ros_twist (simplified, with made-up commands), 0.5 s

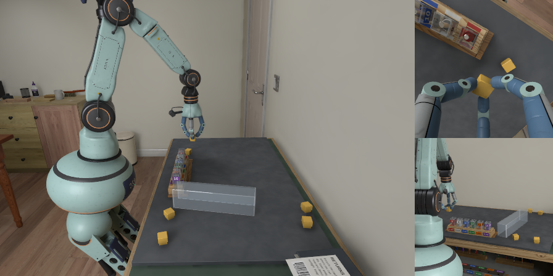R 323 120 130, 1 1 -100, 4 100 1, 23, tips 0 -19 144, 18 9 145, -18 9 145. Base. Camera 392 -961 529, 0 93 -36, 100 0 -2

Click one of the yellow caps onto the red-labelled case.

twist: {linear: {x: -0.088, y: -0.100, z: -0.019}, angular: {x: -0.02, y: 0.00, z: 0.07}}
gripper: {position: 0.008}
thumb: {thumb_x: 0.000, thumb_y: 0.000, thumb_z: 0.000}
index: {index_x: 0.000, index_y: 0.000, index_z: 0.000}
middle: {middle_x: 0.000, middle_y: 0.000, middle_z: 0.000}
cmd_vel: {linear: {x: 0.000, y: 0.000}, angular: {z: 0.000}}
